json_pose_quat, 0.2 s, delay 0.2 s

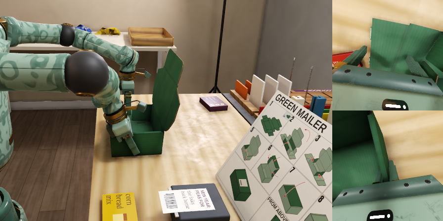R 529 -91 22, 42 -3 -91, -8 -100 0, 10. L 555 265 21, 0 -3 -100, -8 -100 3, 110. Base. Camera 377 -989 542, 24 89 -39, 97 -25 4
{"right": {"position": [0.529, -0.091, 0.022], "rotation": [0.007, 0.975, -0.038, 0.217], "gripper": 0.010}, "left": {"position": [0.555, 0.265, 0.021], "rotation": [0.017, 0.999, -0.041, 0.000], "gripper": 0.110}, "base": [0.000, 0.000, 0.000]}

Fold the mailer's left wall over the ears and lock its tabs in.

{"right": {"position": [0.531, -0.093, 0.005], "rotation": [0.010, 0.971, -0.037, 0.234], "gripper": 0.009}, "left": {"position": [0.554, 0.263, 0.016], "rotation": [0.017, 0.999, -0.032, 0.000]}}
